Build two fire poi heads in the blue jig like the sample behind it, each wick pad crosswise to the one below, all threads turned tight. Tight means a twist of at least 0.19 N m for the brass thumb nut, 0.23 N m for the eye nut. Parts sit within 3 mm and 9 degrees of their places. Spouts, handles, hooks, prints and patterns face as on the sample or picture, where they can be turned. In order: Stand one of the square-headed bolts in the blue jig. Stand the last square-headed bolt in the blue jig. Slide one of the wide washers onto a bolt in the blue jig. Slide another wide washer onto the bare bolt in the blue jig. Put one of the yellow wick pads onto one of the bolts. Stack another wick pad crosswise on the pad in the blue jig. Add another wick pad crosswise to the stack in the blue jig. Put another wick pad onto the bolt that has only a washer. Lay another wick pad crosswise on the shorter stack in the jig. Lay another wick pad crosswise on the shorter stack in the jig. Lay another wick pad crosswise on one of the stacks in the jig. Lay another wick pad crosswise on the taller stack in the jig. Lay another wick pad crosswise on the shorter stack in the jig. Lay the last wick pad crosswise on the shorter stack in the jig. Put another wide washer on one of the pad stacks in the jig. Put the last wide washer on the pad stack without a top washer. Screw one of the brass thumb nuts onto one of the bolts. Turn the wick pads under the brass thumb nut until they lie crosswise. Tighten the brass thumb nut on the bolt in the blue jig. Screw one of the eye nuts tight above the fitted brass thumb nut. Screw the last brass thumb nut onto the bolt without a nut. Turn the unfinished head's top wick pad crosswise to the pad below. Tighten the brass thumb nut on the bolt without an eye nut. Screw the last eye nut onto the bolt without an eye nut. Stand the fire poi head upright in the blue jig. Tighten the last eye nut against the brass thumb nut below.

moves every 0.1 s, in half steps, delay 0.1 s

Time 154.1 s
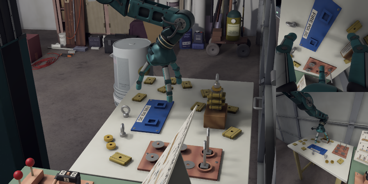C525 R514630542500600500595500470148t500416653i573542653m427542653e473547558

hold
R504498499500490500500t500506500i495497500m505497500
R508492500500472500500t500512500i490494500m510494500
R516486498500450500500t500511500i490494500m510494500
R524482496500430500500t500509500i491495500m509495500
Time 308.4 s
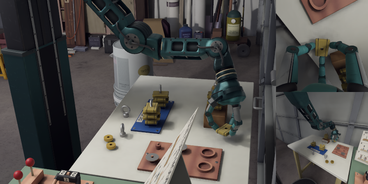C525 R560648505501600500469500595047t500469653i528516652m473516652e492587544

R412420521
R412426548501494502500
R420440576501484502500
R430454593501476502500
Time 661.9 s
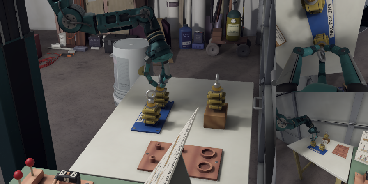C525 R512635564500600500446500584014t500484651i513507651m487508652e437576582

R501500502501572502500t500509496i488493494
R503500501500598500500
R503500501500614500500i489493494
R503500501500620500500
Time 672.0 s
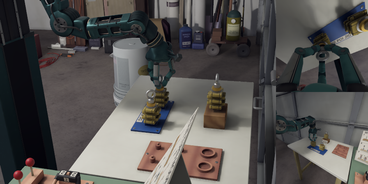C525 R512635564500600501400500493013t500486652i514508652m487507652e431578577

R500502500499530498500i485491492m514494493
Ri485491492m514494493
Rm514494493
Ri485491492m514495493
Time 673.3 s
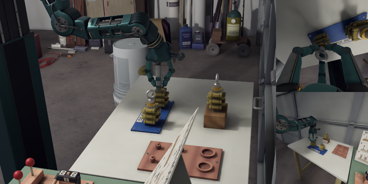C525 R512636564499600500413499450025t500479653i518511653m483510653e433577575

R502498499502384499500t500499500
R502498499500384500500
R502498499500386500500
R502500499500386500500t500501500
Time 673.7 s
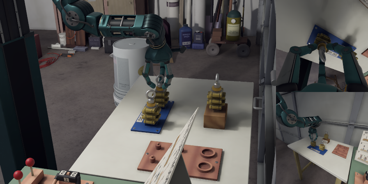C525 R512635564500600500479500402030t500476653i520512653m480511653e445571569

R502500499500386500500
R501498502500384500500
R501498502501384502500
R501498502501386502500
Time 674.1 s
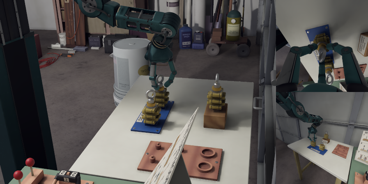C525 R512635564500600500567500426030t500477653i520512653m480511653e464556567

R501498502500386500500
R499500503500386500500
R498500501500384500500
R500498500500384500500
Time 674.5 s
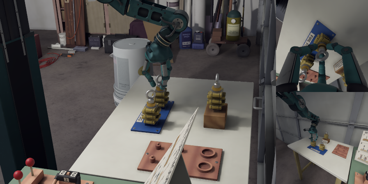C525 R513635564500600500599500490030t500477653i520512653m480511653e471549571

R498500501500384500500
R498500501500386500500
R498500501500386500500
R498500501499386498500
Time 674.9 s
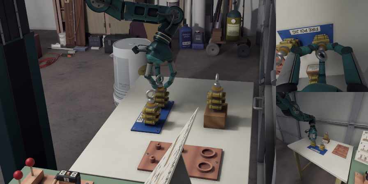C525 R513635564500600501574499567030t500477653i520512653m480511653e464558579

R498500501499384498500
R498500501499384498500
R497500499500386500500
R497500499497394499500
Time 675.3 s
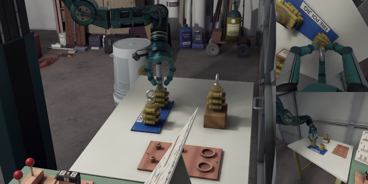C525 R513635564500600501499499600030t500477653i520512653m480511653e449570583

R497500499499410498500
R500500500499434498500
R500500500500466500500
hold
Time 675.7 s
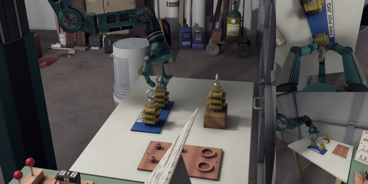C525 R512635564500600500444500583030t500477653i520512653m480511653e437576582

R500502500
hold
Rt500505500i496498500m505497500
Ri495497500
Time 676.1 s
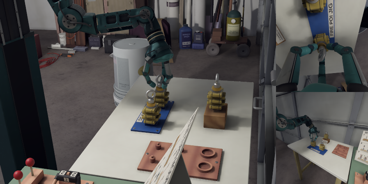C525 R513635564500600500443499582029t500477653i520512653m480511653e437576582

Rt500505500m505497500
Rt500505500i495497500m505497500
Rt500505500i495497500m505497500
Rt500500499i495497500m503498500
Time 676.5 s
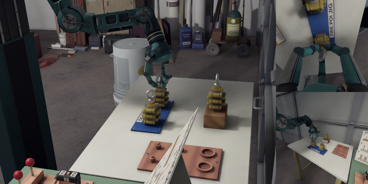C525 R513635564500600500443499582017t500483653i515508653m486508654e437576582

Rt500505497i494497496m507496496
Rt500511495i488493492m513492492
Rt500516492i483490488m519489487
Rt500515493m518489488
